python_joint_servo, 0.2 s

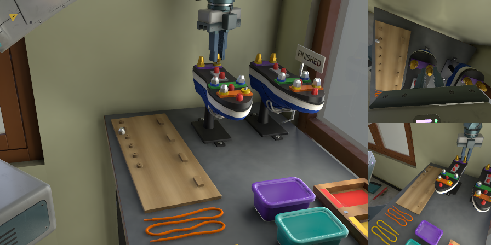R joints 16 58 22 50 -19 75 -72, 740 -94 960, 1 -1 -100, 96 -29 1, 17. Torso joints 511. Base. Camera -107 -527 1229, 76 47 -44, 54 -84 3
arm.servo_j([0.288, 1.005, 0.381, 0.865, -0.338, 1.310, -1.265])
arm.gripper.move(0.017)
torso.move(0.511)
base.move(0.000, 0.000, 0.000)

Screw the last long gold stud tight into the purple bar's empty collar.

arm.servo_j([0.288, 1.009, 0.379, 0.872, -0.339, 1.299, -1.263])
arm.gripper.move(0.000)
